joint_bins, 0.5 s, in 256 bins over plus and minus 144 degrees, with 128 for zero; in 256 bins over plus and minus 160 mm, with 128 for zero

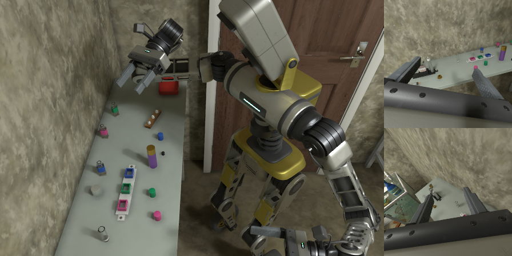R joints 78 39 -23 130 -121 102 48, 440 -161 462, 87 32 -36, 30 -95 -12, 64. L joints -16 36 42 122 -67 65 -72, 384 318 248, 70 -71 -7, -68 -62 -39, 110. Torso joints 468. Base. Camera 688 492 969, -41 -58 -71, -82 58 -1

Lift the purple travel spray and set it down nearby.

138 133 108 131 131 135 148 148 128 128 128 128 128 128 128 255 129 128 128 128
